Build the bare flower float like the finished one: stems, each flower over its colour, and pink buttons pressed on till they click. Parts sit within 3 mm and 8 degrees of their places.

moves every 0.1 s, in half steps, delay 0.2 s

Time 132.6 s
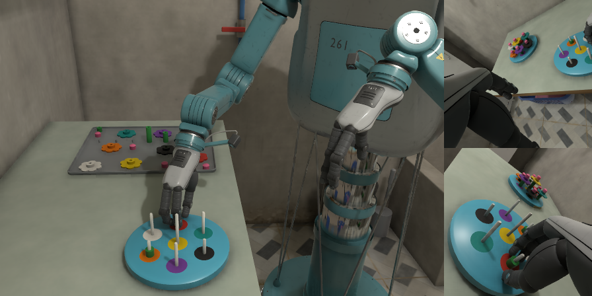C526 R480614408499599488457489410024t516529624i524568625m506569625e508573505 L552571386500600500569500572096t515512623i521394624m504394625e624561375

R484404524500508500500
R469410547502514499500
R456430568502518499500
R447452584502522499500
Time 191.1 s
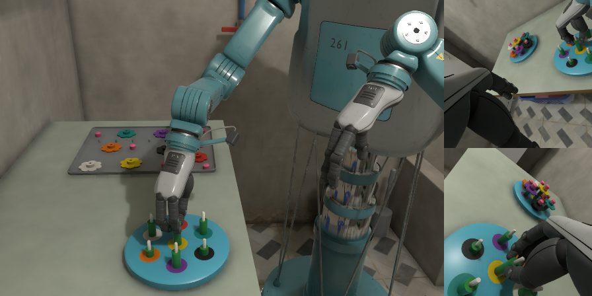C526 R480606391500600500462500407007t516536624i524558625m506557625e500563485 L552571386500600500569500572096t515512623i521394624m504394625e624561375

Rt500499500i500503500m500503500
Rt500498500i500503500m500503500
Rt500493500i500507500m500508500
Rt500494500i500505500
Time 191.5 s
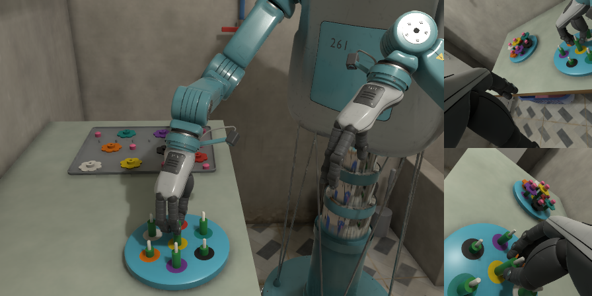C526 R480606391500600500462500407011t515534624i524561625m506559625e500563485 L552571386500600500569500572096t515512623i521394624m504394625e624561375

hold
hold
R500492500
R500480500
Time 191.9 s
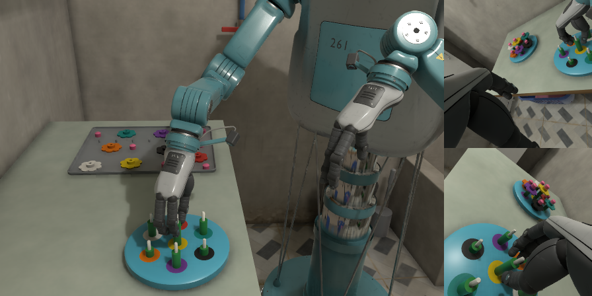C526 R480606391500600500462500407024t515528624i524566625m506566625e500563485 L552571386500600500569500572096t515512623i521394624m504394625e624561375

R499460502
R500438506
R501436517
R502450534
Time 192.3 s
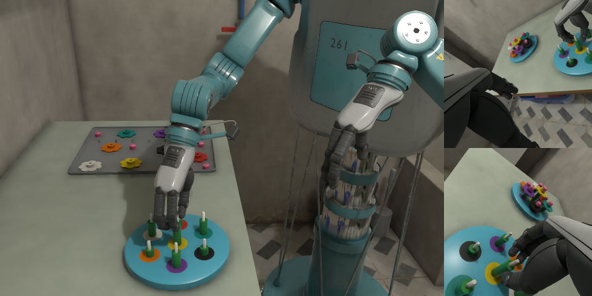C526 R480600392500600500462500407024t515527624i524567625m506567625e498561486 L552571386500600500569500572096t515512623i521394624m504394625e624561375

R502472542
R502492534
R500504519
hold
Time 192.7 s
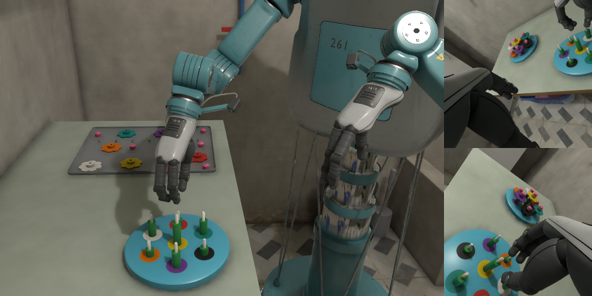C526 R480591398500600500462500407024t515527624i524567625m506567625e496561490 L552571386500600500569500572096t515512623i521394624m504394625e624561375

hold
R500500500
hold
Rt500498501i499502501
Rt499490502i498512503m499492494
Rt500477502i497525502m499481478
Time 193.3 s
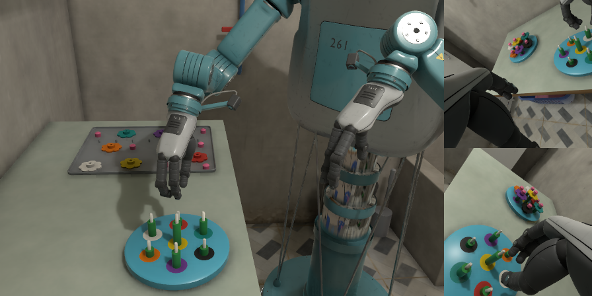C526 R480592400500600500462500407025t515527624i524567625m506567625e496562492 L552571386500600500569500572096t515512623i521394624m504394625e624561375

Rt500468499i494532498m499480463
Rt500471497i496526496m499488461
Rt500482496m501495473
Ri496506498m501498490
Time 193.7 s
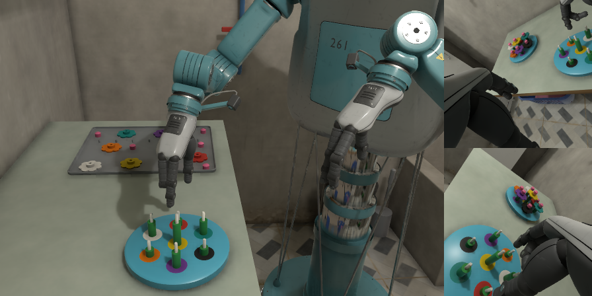C526 R480592400500600500462500407061t515496625i519600626m505545588e496562492 L552571386500600500569500572096t515512623i521394624m504394625e624561375

Rm501499495
hold
R502498507t500509501i499495501
R502494520t500515502i499489502m500500499
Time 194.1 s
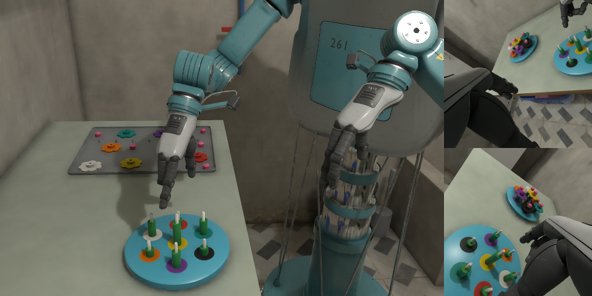C526 R480592400500600500462500407071t515489623i516606624m506543576e496562492 L552571386500600500569500572096t515512623i521394624m504394625e624561375

R502496542t501515498i500488501
R501504565500504500500t501513491i500487495
R503512580500506500500t501512485i500489491
R504516589500506500500t500510486i500489484
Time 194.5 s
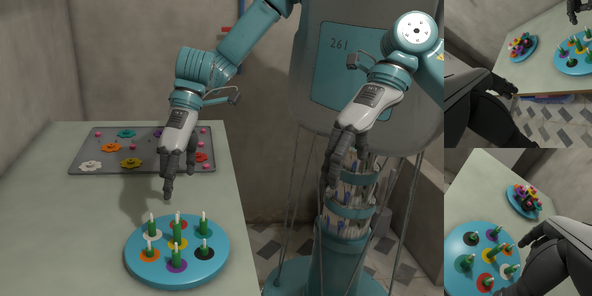C526 R480591406500600500462500408049t515504623i515593625m506543575e495563497 L552571386500600500569500572096t515512623i521394624m504394625e624561375

R504520591500506500500t501510491i501490487
R504522591500508500500i501490492
R504524589500508500500t500504498i499501501
R504524589502508501500t500506498i500500499m500500499
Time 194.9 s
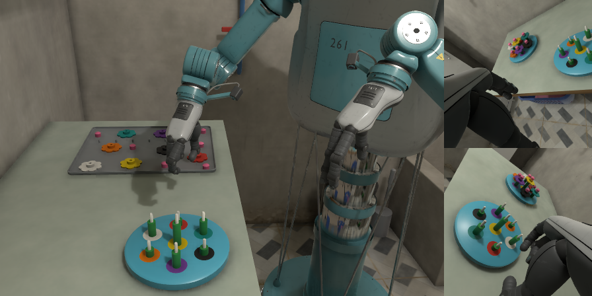C526 R481595428500600499456499410026t517519608i516576608m506543575e497565520 L552571386500600500569500572096t515512623i521394624m504394625e624561375

R504526589502508499500t500500499i501496498
R504526589501508498500t500502500i500498498
R504528589500506500500i500497499e515458595
R504528589500506500500t500499500
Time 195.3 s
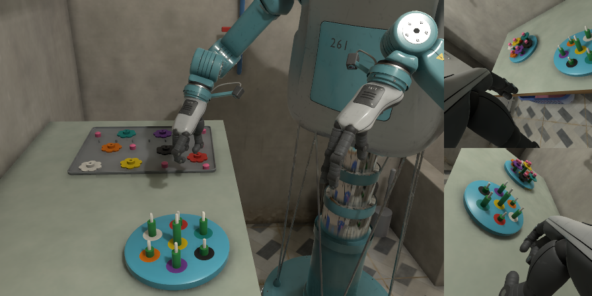C526 R482600444500600500452500412022t517522606i516574608m506544574e500563535 L552571386500600500569500572096t515512623i521394624m504394625e624561375

R504528589500508500500t500501499i501495499m500500498
R503530587500508500500t500501500i500498500m500500501
R503532587502508501500i500499500m500500501
R503534587502508501500t501504499i501497499m500500499
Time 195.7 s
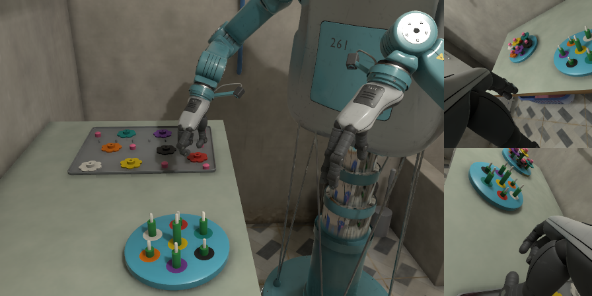C526 R483607466500600499447499415019t516523606i517570607m506543573e505550559 L552571386500600500569500572096t515512623i521394624m504394625e625561376

R505534581500506500500t501500500i500499500m500500501
R504532570500504500500i500501501m500500501
R503530553m500500501
R502524534
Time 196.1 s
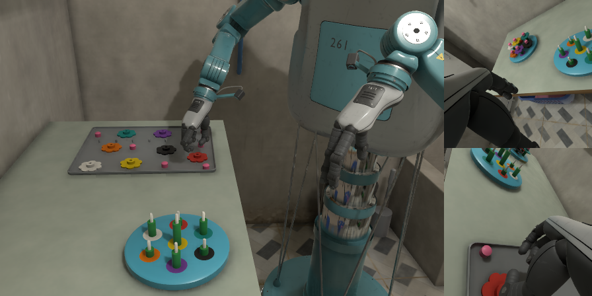C526 R483613481500600499443499418017t517524606i517569607m506543574e510542568 L552571386500600500569500572096t515512623i521394624m504394625e625561376

R500516519
R500508508
hold
hold
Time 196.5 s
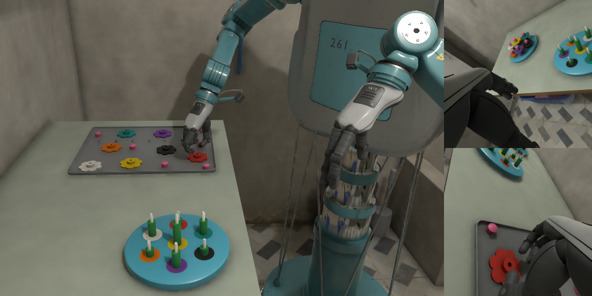C526 R484617488500600499443499418019t517523606i517571608m506543574e514539572 L552571386500600500569500572096t515512623i521394624m504394625e624561375

hold
R501508496
R502516494
R501520496
R501520498
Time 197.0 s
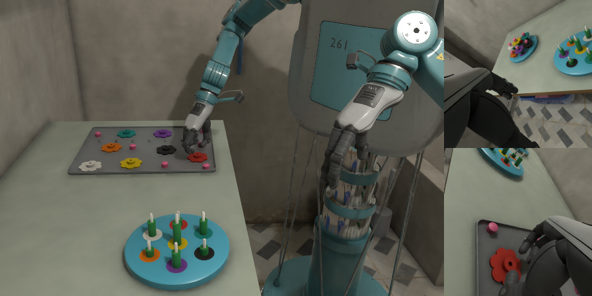C526 R484618487500600499443499418019t517523606i517571608m506543574e514540572 L552571386500600500569500572096t515512623i521394624m504394625e624561376

R500518500
R500512500
hold
R500502500
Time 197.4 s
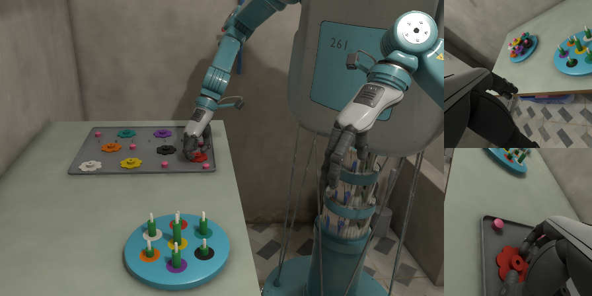C526 R484622487500600499443499418019t517523606i517571608m506543574e515543570 L552571386500600500569500572096t515512623i521394624m504394625e624561376

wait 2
Rt500505500i500495500
hold
Ri500495500
Ri500495500
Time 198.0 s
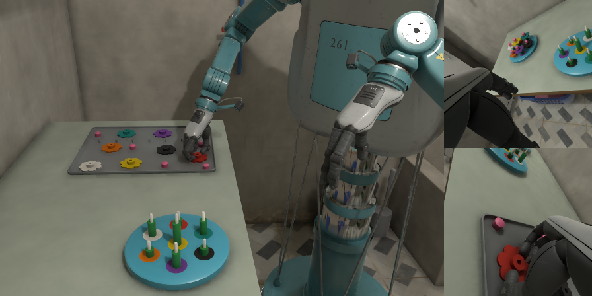C526 R484622487500600499443499418015t517525606i517568607m506543574e515543570 L552571386500600500569500572096t515512623i521394624m504394625e624561376

Rt500501500
Rt500502500i500496500
Rt500503500i500501500
Rt500501500i500500501
Rt500501499i500498499m500500499
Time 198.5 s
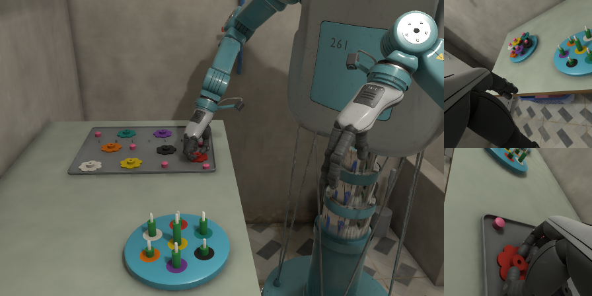C526 R484623487500600499443499418009t517529606i518563607m506543574e515543570 L552571386500600500569500572096t515512623i521394624m504394625e624561376

Rt501502498i501495498m500500497
Rt501504498i501494498
Rm500500497
R500494500t500505499i501494498m500500497
R501484498m500500497
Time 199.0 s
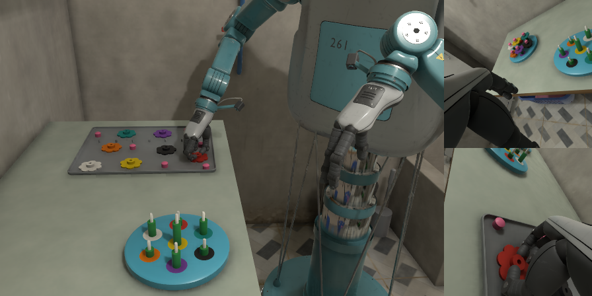C526 R484623487500600499443499418008t518530606i518562607m506543572e515543570 L552571386500600500569500572096t515512623i521394624m504394625e624561375

R498472479i501493497m500500497
R495462448m500500497
R495460421501498498500
R494464404501496498500m500500497
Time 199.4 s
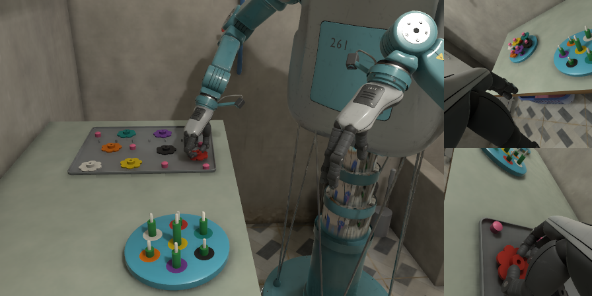C526 R484619485500600499443499418007t518531606i518562608m506544568e514542570 L552571386500600500569500572096t515512623i521394624m504394625e624561376

R492470395500494500500
R491474391500494500500
R492478389500496500500m500501498
R492480389500496500500
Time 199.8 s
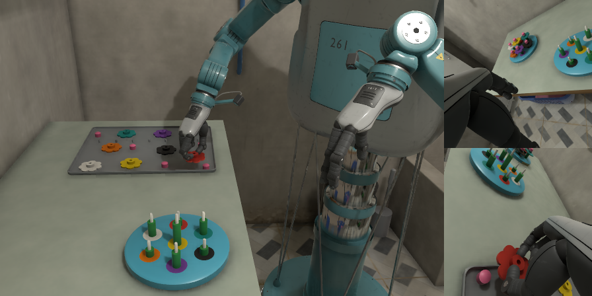C526 R482611463500600500445500416007t518531607i518562608m506544565e506556553 L552571386500600500569500572096t515512623i521394624m504394625e624561375

R492484389500494500500
R492486389500494500500
R492488389498496499500
R492490389498496501500
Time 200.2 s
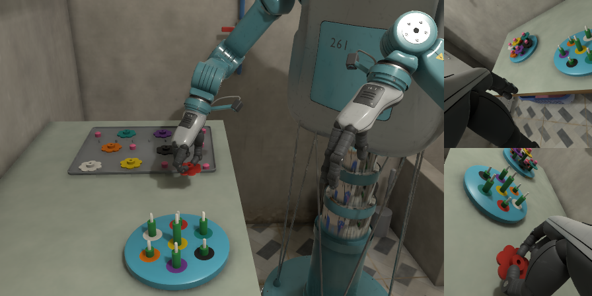C526 R481608440501600501448501414008t518531607i518562608m506545563e502566529 L552571386500600500569500572096t515512623i521394624m504394625e624561375

R491496393499496502500
R493500400500496500500
R495506419
R497512447
